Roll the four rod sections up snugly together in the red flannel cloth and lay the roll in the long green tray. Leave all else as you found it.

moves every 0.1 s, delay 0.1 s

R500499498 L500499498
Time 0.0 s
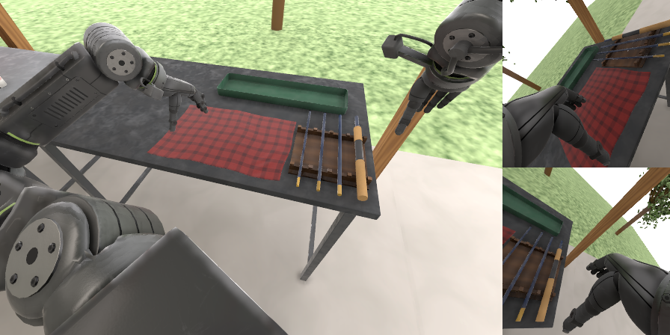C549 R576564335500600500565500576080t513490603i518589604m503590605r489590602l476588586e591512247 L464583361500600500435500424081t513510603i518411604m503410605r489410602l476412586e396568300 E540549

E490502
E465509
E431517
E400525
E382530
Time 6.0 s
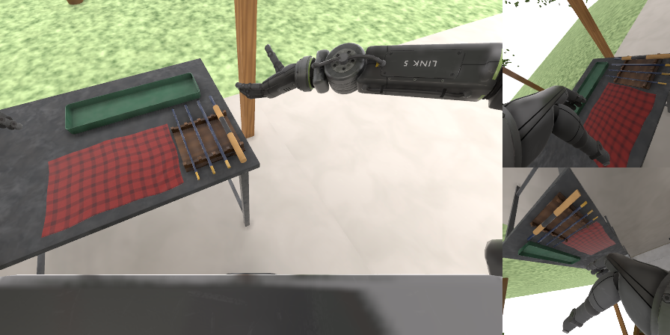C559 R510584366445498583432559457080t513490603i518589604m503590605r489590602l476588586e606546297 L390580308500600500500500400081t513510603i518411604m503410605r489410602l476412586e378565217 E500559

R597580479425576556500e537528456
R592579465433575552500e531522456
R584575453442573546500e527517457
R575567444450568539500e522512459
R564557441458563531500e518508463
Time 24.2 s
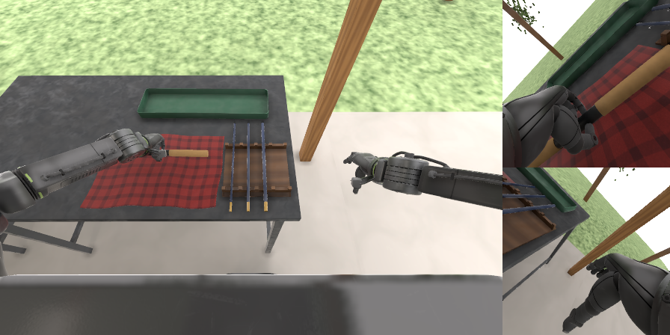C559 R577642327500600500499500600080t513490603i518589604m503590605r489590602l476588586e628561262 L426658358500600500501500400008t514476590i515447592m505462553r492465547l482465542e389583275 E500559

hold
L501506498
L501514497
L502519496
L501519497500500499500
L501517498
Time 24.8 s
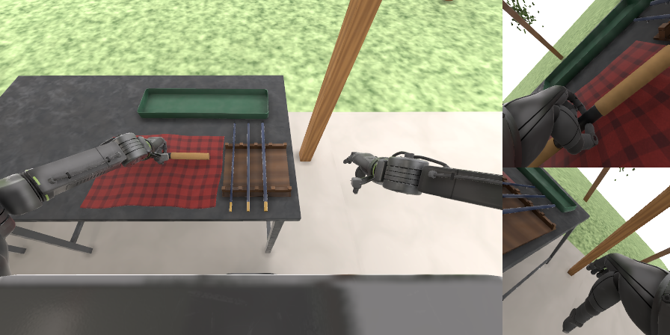C559 R577642327500600500499500600080t513490603i518589604m503590605r489590602l476588586e628561262 L426663357500600500501500400008t514476590i515447592m505462553r492465547l482465542e390585275 E500559

L500515498
L500512498
L500509499t500496499i501506497r500499500
L500505499t500499499i500502499
Lt500501500i500499500r500501500
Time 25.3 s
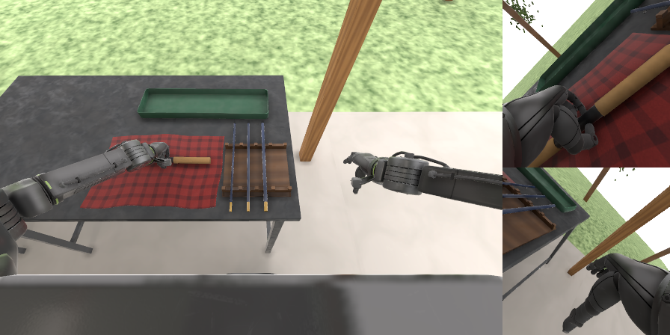C559 R577642327500600500499500600080t513490603i518589604m503590605r489590602l476588586e628561262 L426669357501600500501500400009t514476591i515447592m505462553r492464547l482465542e393589275 E500559

Lt500501500i500499500r500501500
Lt500502500i500499500
Lt500503500i500498500
Lt499506499i499493499m500500501r500500501l500500501
Lt499506500m500501505r500501503l501502502
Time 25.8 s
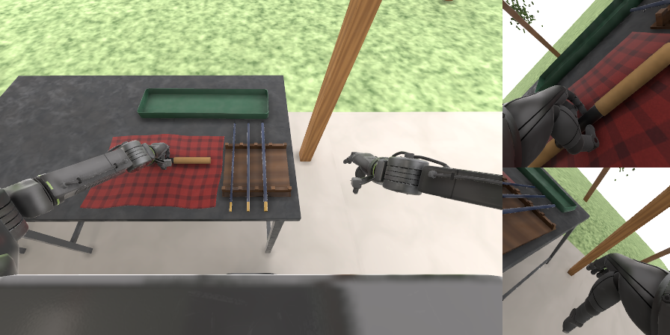C559 R577642327500600500499500600080t513490603i518589604m503590605r489590602l476588586e628561262 L426669357501600500501500400013t514479591i514444593m505462553r492465547l482465542e393589275 E500559

Lt500502500m500501506r500501506l500501503
Lm500501506l501501505
Lm500500505l500501504
Li500501500r500500502
Lr500500502l500501502
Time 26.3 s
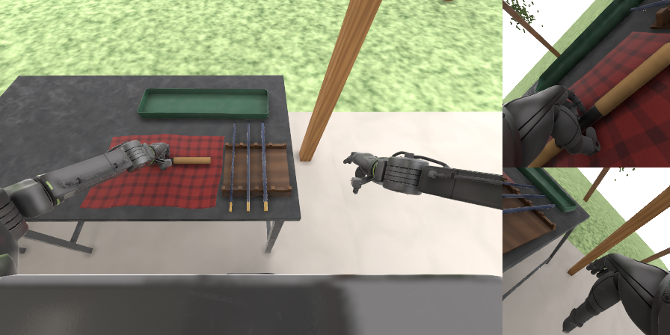C559 R577642327500600500499500600080t513490603i518589604m503590605r489590602l476588586e628561262 L426669357501600500501500400019t514482591i514439592m505464561r492466553l482467548e393589275 E500559

hold
Lr500500502
hold
L500498499l500499501
L500489499
L501478499t500497500i500503500
L506462499500503500500t500498499i500502499r500500499
L514453499500507500500t501495499i501505499m500500498r500500498l500500498
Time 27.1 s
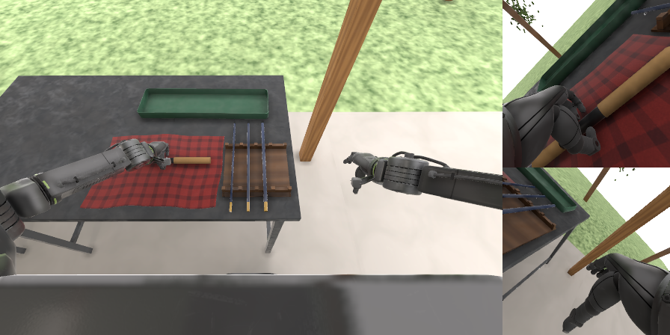C559 R577642327500600500499500600080t513490603i518589604m503590605r489590602l476588586e628561262 L426665357501600500501500400016t514481591i514441592m505463562r492466556l482467550e391586275 E500559

L526456497500514500500t500501500i500501500m500500501r499500500l501500500
L536468497500519500500t500498500i500503500m500500499r499500500l500500499
L543482496500522500500t500500501i500499501m500500501r500500501l500500501e505493514
L546492497500523500500i500499500
L546497496500524500500
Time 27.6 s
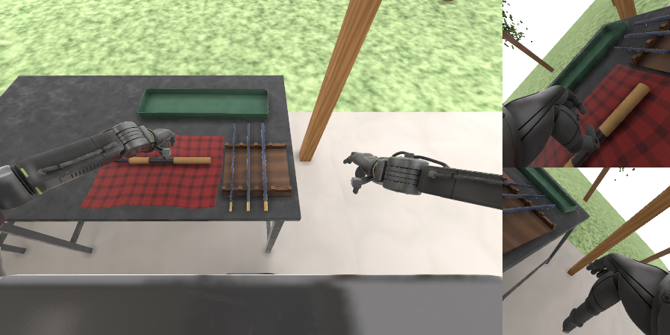C559 R577642327500600500499500600080t513490603i518589604m503590605r489590602l476588586e628561262 L437650356500600500481501402012t514479590i514444591m505464561r491466555l482467550e389581277 E500559

L546499496500524500500
L546499496500524500500
L546499496500524499500
L545499496500524499500
L545499497500523499500
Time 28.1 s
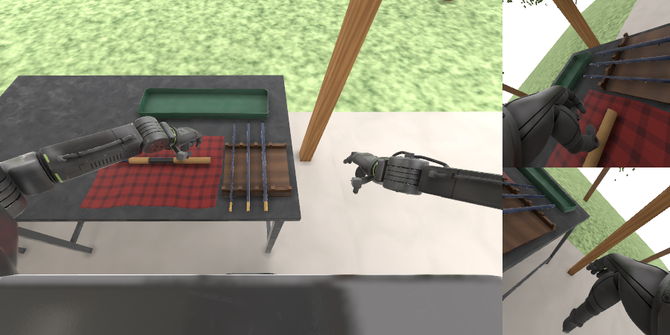C559 R577642327500600500499500600080t513490603i518589604m503590605r489590602l476588586e628561262 L458650355500600500448500415013t514479591i514442591m505463562r492466555l482467550e395582284 E500559

L545499496500523500500e523498524
L546499496500523500500
L545499496500524500500
L545499496500524500500
L545498496500524500500
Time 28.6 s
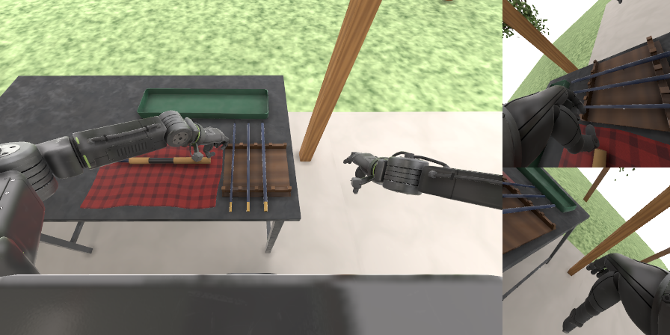C559 R577643327500600500499500600080t513490603i518589604m503590605r489590602l476588586e628561262 L477650354500600500422500438013t514479591i514442591m505463562r492466555l482467550e405582294 E500559

L546499496500523499500
L546499496500523499500
L545499496500523499500
L545499496501524500500
L544500496501523500500
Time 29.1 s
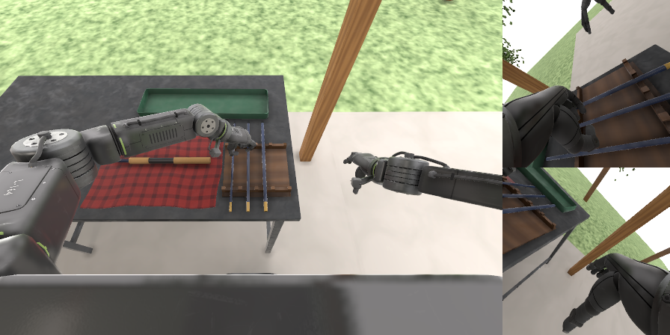C559 R577643327500600500499500600080t513490603i518589604m503590605r489590602l476588586e628561261 L497650352500600500405500469013t514479591i514442591m505463562r492466555l482467550e419584302 E500559

L541501497501522500500
L535503497500518500500
L523503497500512500500e529502506
hold
hold
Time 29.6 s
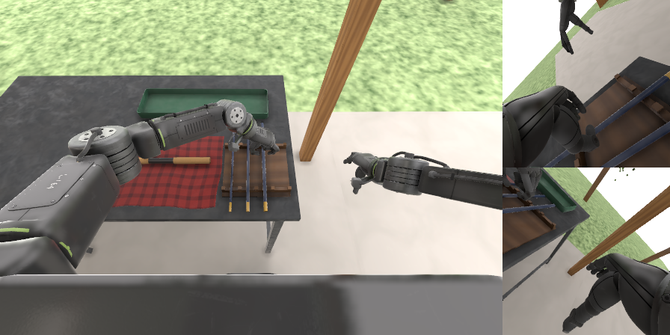C559 R577643327500600500499500600080t513490603i518589604m503590605r489590602l476588586e628561261 L514651351500600500400500499013t514479591i514442591m505463562r492466555l482467550e437587307 E500559

hold
hold
hold
hold
L498511500
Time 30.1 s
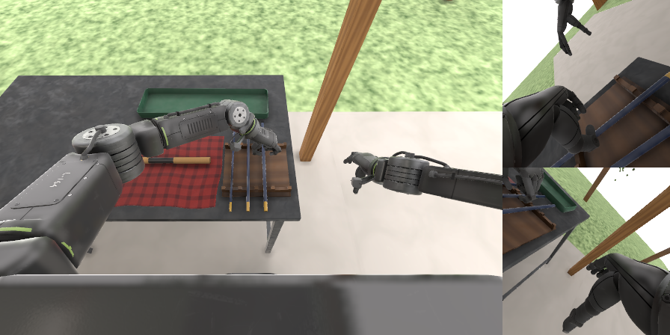C559 R577642327500600500499500600080t513490603i518589604m503590605r489590602l476588586e628561261 L515651351500600500400500500013t514479591i514442591m505463562r492466555l482467550e438586307 E500559

L497523500
L497531499
L497529499
L499524499
L499518499
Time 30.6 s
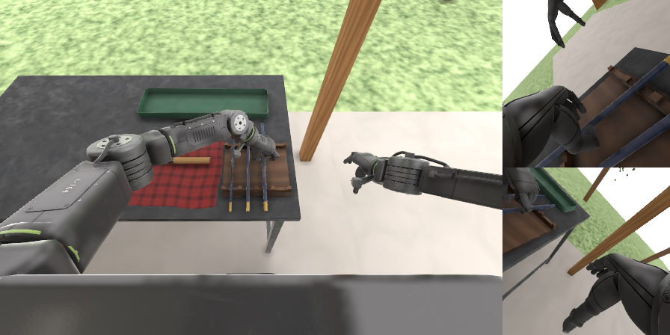C559 R577642327500600500499500600080t513490603i518589604m503590605r489590602l476588586e628561261 L514661352500600500400500500013t514479591i514442591m505463562r492466555l482467550e441591305 E500559

L499511498
hold
hold
Lt500497499i500503500
L499499499t500495499i500505500
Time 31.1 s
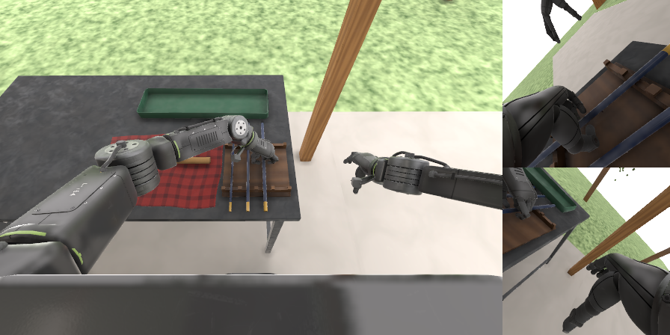C559 R577642327500600500499500600080t513490603i518589604m503590605r489590602l476588586e628561261 L514665351500600500400500500013t514479591i514442591m505463562r492466555l482467550e443593304 E500559

Lt500495500
Li500505500
Li500505500
Li500505500
Lt500498500i500505500
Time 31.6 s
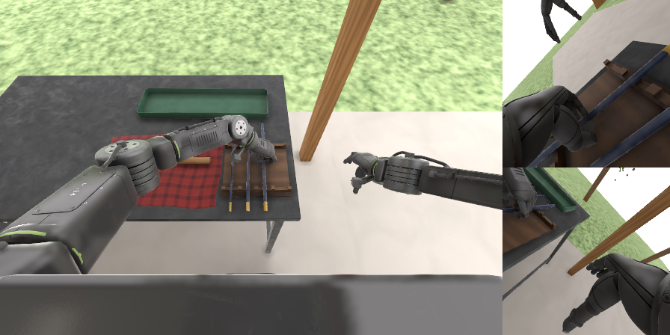C559 R577642327500600500499500600080t513490603i518589604m503590605r489590602l476588586e628561261 L514665352500600500400500500004t514473591i515449592m505464562r492466555l482467550e443593304 E500559

Li501505500
Lt500501499i500501499
Lt501498498i501503498m500500499r500500499l500500499
Lt501497497i501503497m500500497r500500497l501500498
Lt501495498i501504498
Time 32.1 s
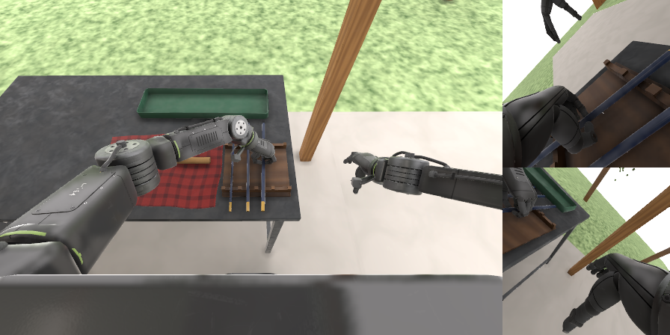C559 R577642327500600500499500600080t513490603i518589604m503590605r489590602l476588586e628561261 L514665352500600500400500500003t514473590i516452591m505463562r492466555l482467550e443593304 E500559

Lm500500497l501500498
Lm500500497r500500498l500500498
Lr500500498l500500498
Lm500500497r500500498l500500498
hold
Lm500500498r500499498l500499498
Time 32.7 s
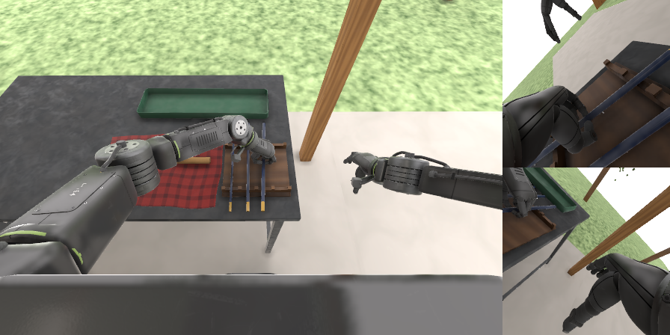C559 R577642327500600500499500600080t513490603i518589604m503590605r489590602l476588586e628561261 L514665352500600500400500500002t515472590i516453591m505463556r492466551l482467546e443593304 E500559

hold
L498499499
hold
Lm500499499r499499499
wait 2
L499491499
L498481499
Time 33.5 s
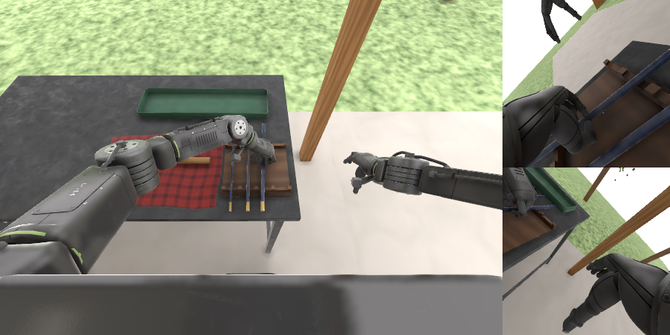C559 R577642327500600500499500600080t513490603i518589604m503590605r489590602l476588586e628561261 L514665352500600500400500500002t515472590i516453591m505462554r491465548l482466544e443593304 E500559

L492468499501497499500e477483506
L483462497500492499500e465478506
L470466496500486500500
L460475495500481500500
L454486495500479500500
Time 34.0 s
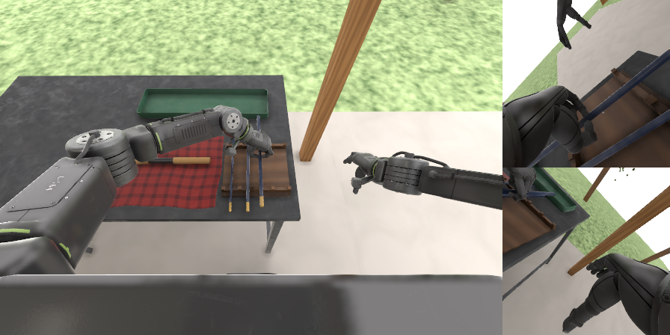C559 R577642327500600500499500600080t513490603i518589604m503590605r489590602l476588586e628561261 L509653351500600501400500492002t515472590i516453591m505462554r491465548l482466544e432587305 E500559

L453493495499478499500
L453498495499477499500
L453499495499477500500
L453500495500477500500
L453500495500477500500
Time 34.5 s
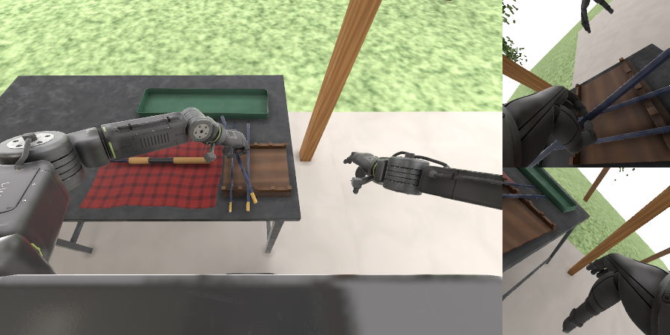C559 R577642327500600500499500600080t513490603i518589604m503590605r489590602l476588586e628561261 L490650350501600500408501460002t515472590i516453591m505462554r491465548l482466544e411582299 E500559

L453500495500477500500
L452500495499477500500e470495475
L452499495500477500500e473495475
L453500495500477500500
L453500495500477500500
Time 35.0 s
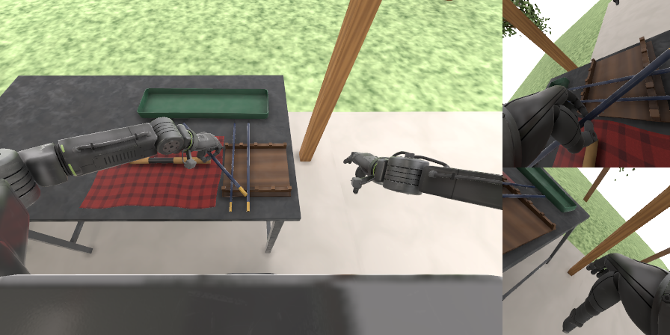C559 R577642327500600500499500600080t513490603i518589604m503590605r489590602l476588586e628561262 L469650348501600500428501431002t515472590i516453591m505462554r491465548l482466544e397580288 E500559

L453500495500477500500
L453500495500477500500
L453500495500477500500
L453500496500477500500
L453499496500477500500
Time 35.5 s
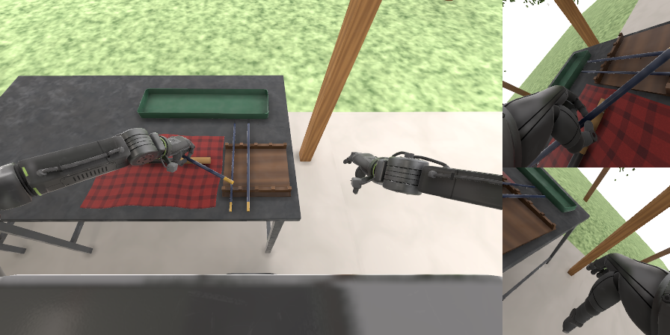C559 R577643327500600500499500600080t513490603i518589604m503590605r489590602l476588586e628561262 L449650347501600500455501410002t515472590i516453591m505462554r491465548l482466544e388579276 E500559

L453500495500477501500
L453502495500477501500
L454506495500478501500
L457511496500479500500
L468519496500485500500
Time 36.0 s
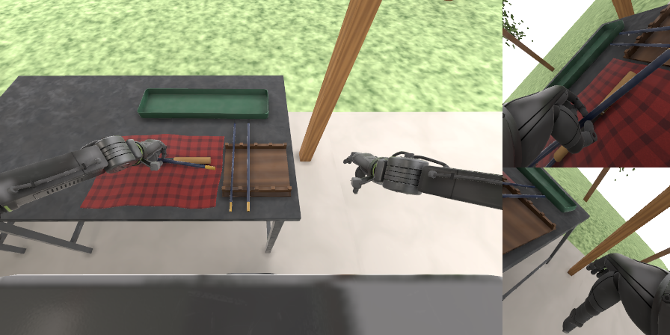C559 R577643327500600500499500600080t513490603i518589604m503590605r489590602l476588586e628561262 L429651345501600500488501401002t515472590i516453591m505462554r491465548l482466544e383577267 E500559

L482522498500491500500e502506501
L493517498
L498508499
hold
hold
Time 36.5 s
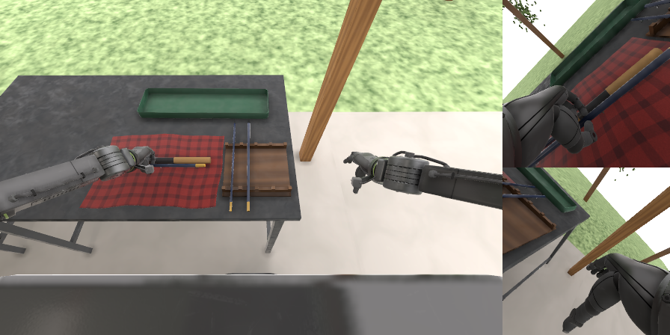C559 R577642327500600500499500600080t513490603i518589604m503590605r489590602l476588586e628561262 L420658344501600500503500400002t515472590i516453591m505462554r491465548l482466544e383578265 E500559

hold
hold
L501500500
hold
hold
L501499499
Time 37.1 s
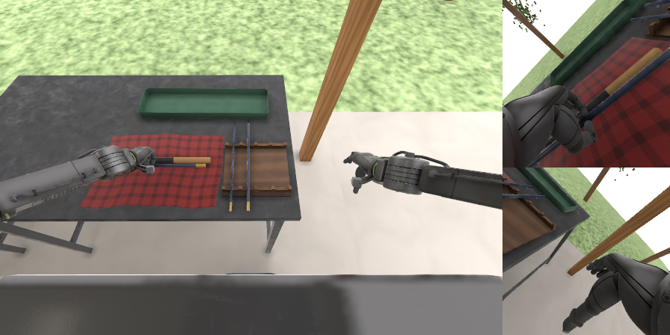C559 R577642327500600500499500600080t513490603i518589604m503590605r489590602l476588586e628561262 L420658345500600500503500400002t515472590i516453591m505462554r491465548l482466544e383579266 E500559

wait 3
L500507499
L500514498500499500500
L500519498
L500518498
L501516499
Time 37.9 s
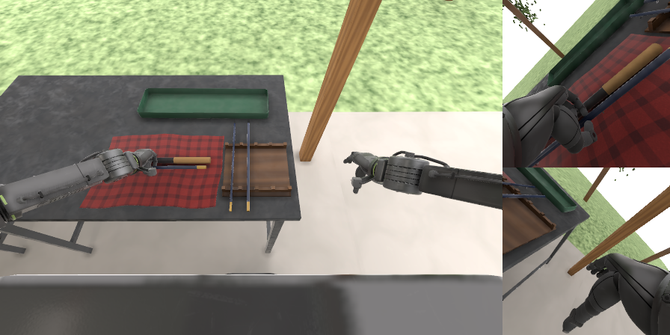C559 R577642327500600500499500600080t513490603i518589604m503590605r489590602l476588586e628561262 L420662344500600500503500400002t515472590i516453591m505462554r491465548l482466544e384581266 E500559

L501514499t500497500i500504498
L500512499
L500509499t500498500
Lt500499499i500501499
Lt500500499i500499500
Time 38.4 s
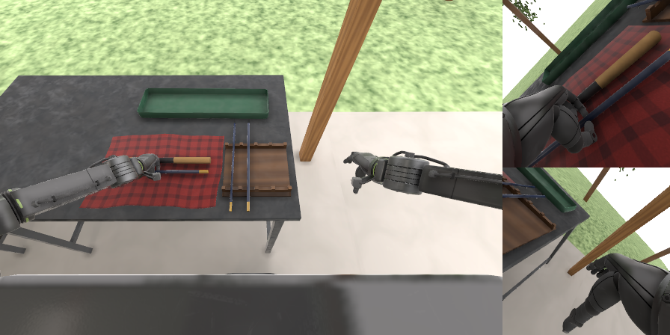C559 R577642327500600500499500600080t513490603i518589604m503590605r489590602l476588586e628561262 L421668344500600500503500400002t514473591i516453591m505462554r491465548l482466544e386584267 E500559

Lt500501499i500498500
Lt500502499i500498500
Lt500503500i500497500
hold
Lt500500501i499496500m500501504r500500502l500501502
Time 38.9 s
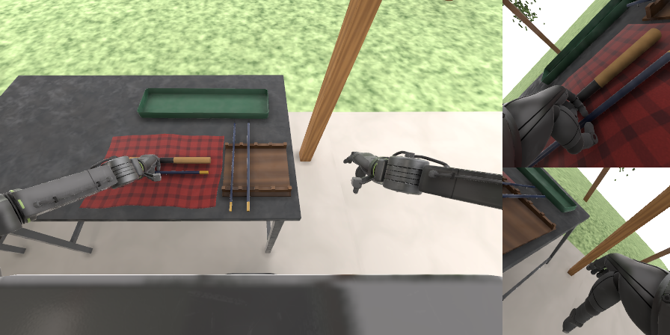C559 R577642327500600500499500600080t513490603i518589604m503590605r489590602l476588586e628561262 L421669344500600500503500400006t514475590i515450591m505462554r491465548l482466544e386585267 E500559

Lm500500505r500500503l501502502
Lm500500505r500501503l501502503
Lm500500505r500500502
Lr500500502
Lm500500502r500500502l500500501
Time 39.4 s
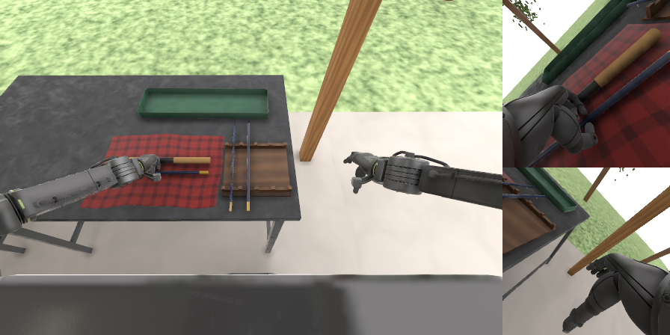C559 R577642327500600500499500600080t513490603i518589604m503590605r489590602l476588586e628561262 L421668344500600500503500400008t514475591i515446591m505463560r491465552l482468547e386585267 E500559

Lm500500501l500500501
L500498499r500500502l500500501
L500490499m500500501l500500501
L501478499t500503500i500497500
L505462500500503501500r500501501l500499501
L513453500500508500500
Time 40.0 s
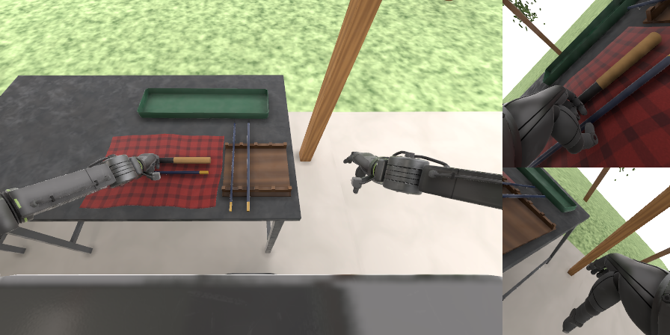C559 R577642327500600500499500600080t513490603i518589604m503590605r489590602l476588586e628561262 L421666344500600500504500400008t514476591i515446591m505463562r491465554l482468549e385583266 E500559

L524457501500514500500
L533468502500519500500
L539482503500522500500
L541492504500524500500e508498519
L542497503500524500500e511501521
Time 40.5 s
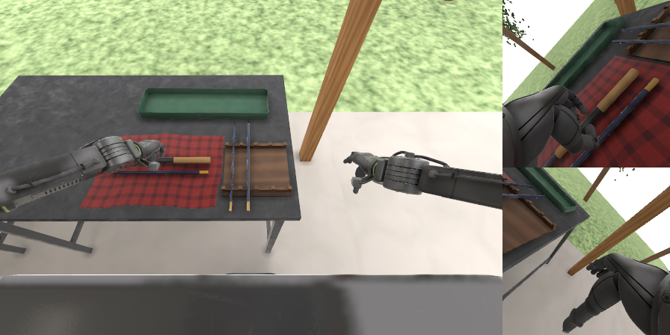C559 R577642327500600500499500600080t513490603i518589604m503590605r489590602l476588586e628561262 L431650345500600500483500401012t514478591i515443591m505463562r492466555l482467550e383577268 E500559

L542499503500524500500
L541499503500524499500
L541500503500524499500
L541499503500524499500
L541499503500523500500
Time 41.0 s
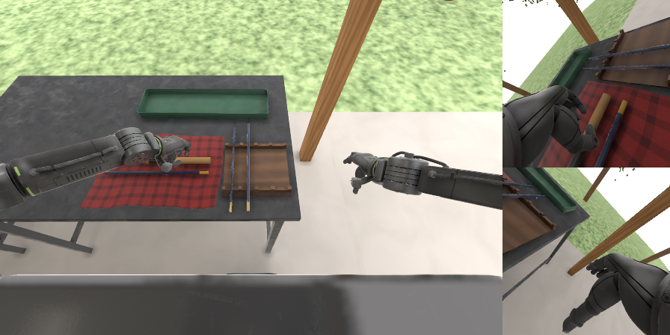C559 R577643327500600500499500600080t513490603i518589604m503590605r489590602l476588586e628561262 L449650347500600500449500414012t514478591i515443591m505463562r492466555l482467550e388578277 E500559

L541499503500523500500
L541499503500524500500
L541499503500524500500
L541499503500524500500
L541499503500523500500e529502527
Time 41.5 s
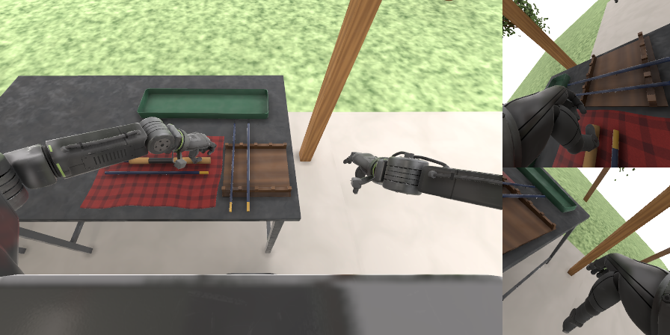C559 R577643327500600500499500600080t513490603i518589604m503590605r489590602l476588586e628561262 L467650349500600500422500437012t514478591i515443591m505463562r492466555l482467550e397579288 E500559

L541499503500524499500e530502525
L541499502500524499500
L541499503501524500500
L541499503501524500500
L540500503501523500500
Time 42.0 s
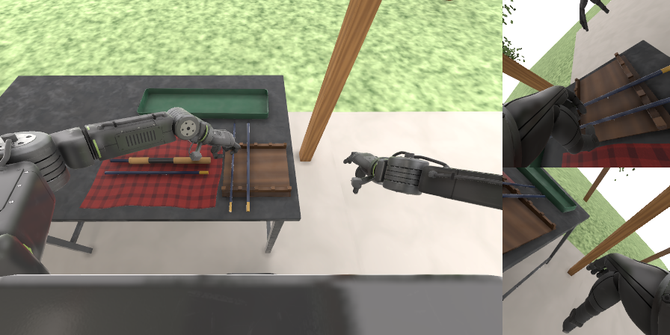C559 R577642327500600500499500600080t513490603i518589604m503590605r489590602l476588586e628561261 L485650350500600500405500468012t514478591i515443591m505463562r492466555l482467550e410581298 E500559

L537503502500522500500
L532504502500519500500
L521504500500512500500
L510501500
hold
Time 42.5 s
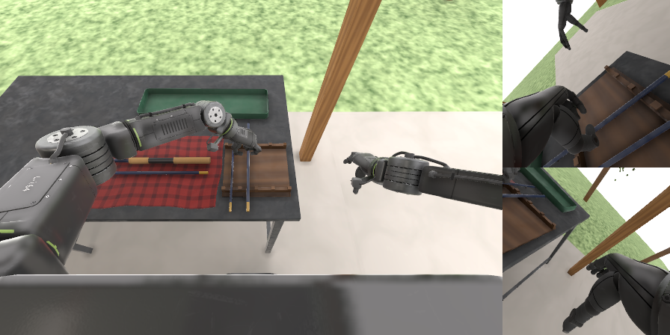C559 R577642327500600500499500600080t513490603i518589604m503590605r489590602l476588586e628561261 L500651352500600500400500498012t514478591i515443591m505463562r492466555l482467550e426585304 E500559

hold
hold
hold
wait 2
L498500498
hold
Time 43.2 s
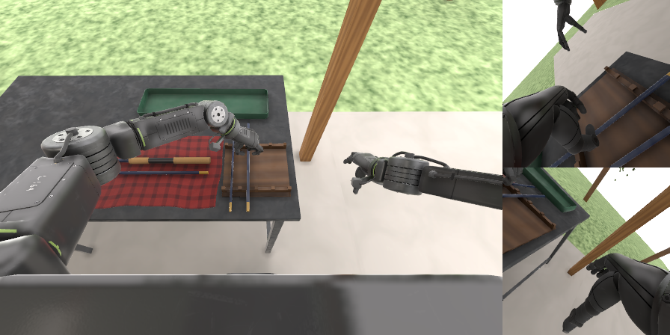C559 R577642327500600500499500600080t513490603i518589604m503590605r489590602l476588586e628561261 L501651352500600500400500499012t514478591i515443591m505463562r492466555l482467550e427585305 E500559

hold
L499499499
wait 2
L499511499500501499500
L499523498
L499530498
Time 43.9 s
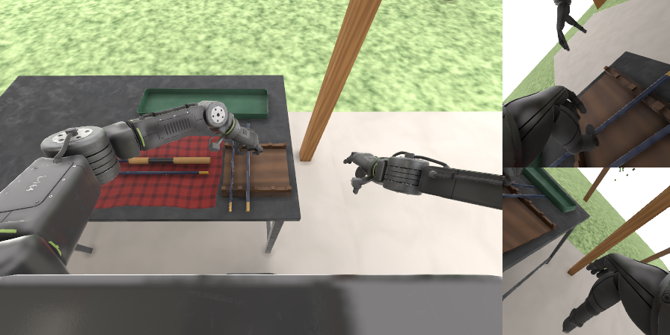C559 R577642327500600500499500600080t513490603i518589604m503590605r489590602l476588586e628561261 L500652352500600500400500499012t514478591i515443591m505463562r492466555l482467550e427585305 E500559

L499528498
L499523499e512510498
L499518498
L499510499501501500500
hold
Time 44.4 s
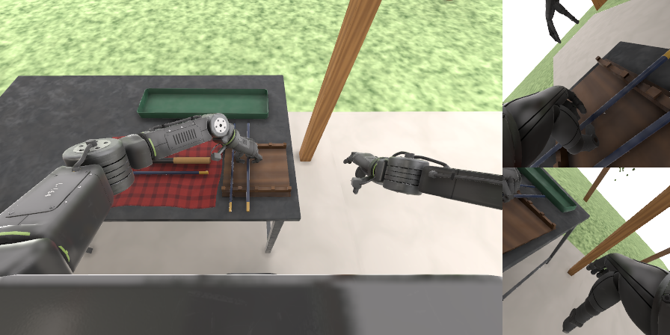C559 R577642327500600500499500600080t513490603i518589604m503590605r489590602l476588586e628561261 L500664352500600500400500500012t514478591i515443591m505463562r492466555l482467550e432591303 E500559

hold
Lt500497500i500502500
Lt500495500i500505500
hold
Li500505500
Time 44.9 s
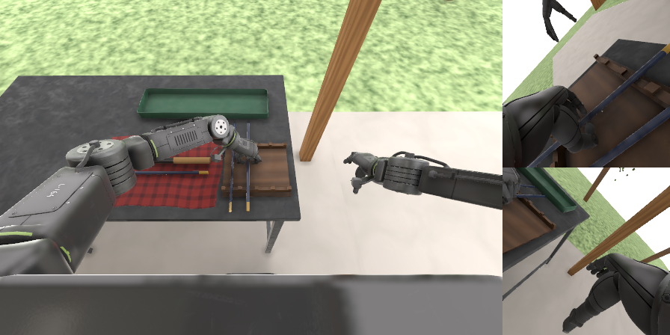C559 R577642327500600500499500600080t513490603i518589604m503590605r489590602l476588586e628561261 L500665352500600500400500501008t514475591i515446591m505463562r492466555l482467550e432592303 E500559

Li500505500
Lt500499500i500505500
Lt500498500i500505500
Lt500498500i500505500
Li500503500
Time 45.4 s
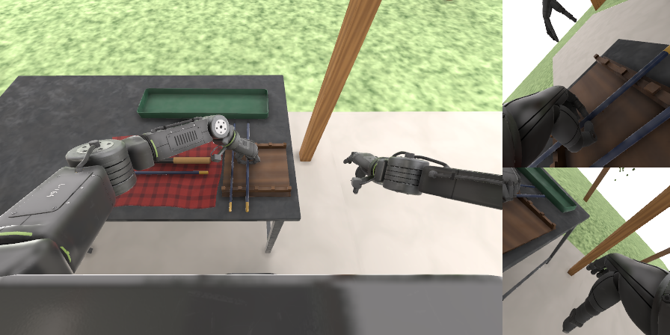C559 R577642327500600500499500600080t513490603i518589604m503590605r489590602l476588586e628561261 L500665352500600500400500501002t514472591i515453592m505463562r492466555l482467550e432592303 E500559

Lt501498498i501502498m500500499
Lt501496497i501503497m500500497r500500498l501500498
hold
Lt500495498i500504498m500500497r500500497
Lt500496499m500500497l500500498
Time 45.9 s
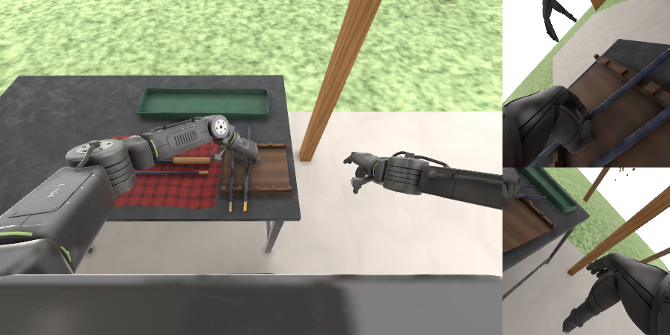C559 R577642327500600500499500600080t513490603i518589604m503590605r489590602l476588586e628561261 L500665352500600500400500501000t515471590i516454591m505463560r492466554l482467548e432592303 E500559

Lr500500498
Lm500500497r500500498l500500498
L499498499
L499491499m500500498r500500498l501499498
L498481499500499500500
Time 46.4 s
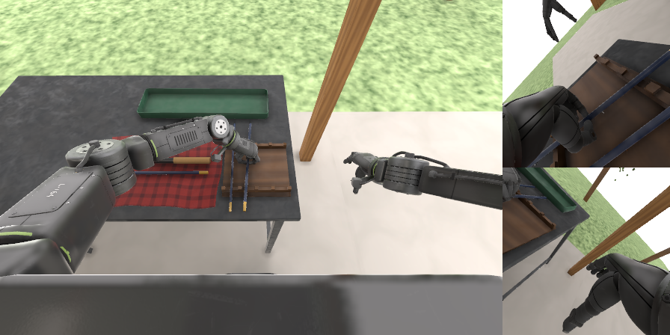C559 R577642327500600500499500600080t513490603i518589604m503590605r489590602l476588586e628561261 L500665352500600500400500501000t514471590i516454591m506463556r492467551l482467546e432592303 E500559

L493469497500496500500
L486462496500492500500
L475466493500486500500m500499499r500499499l500499499e459477495
L466475491500482500500e456478490
L461486490499479499500
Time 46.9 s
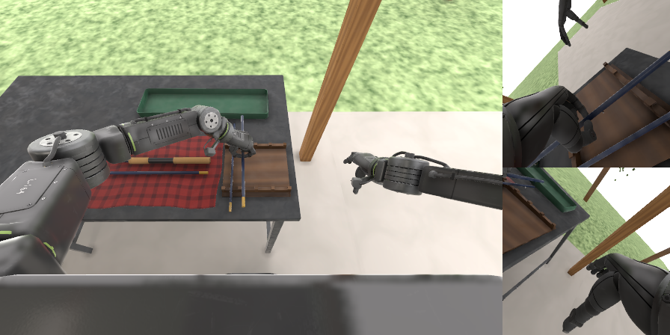C559 R577642327500600500499500600080t513490603i518589604m503590605r489590602l476588586e628561261 L495652351500600501401500490000t514471590i516454591m506463554r492466549l482466544e422585303 E500559

L460493490499478499500
L460498489499477499500r500499499
L460499490500477500500
L460500489500477500500
L459500489500477500500
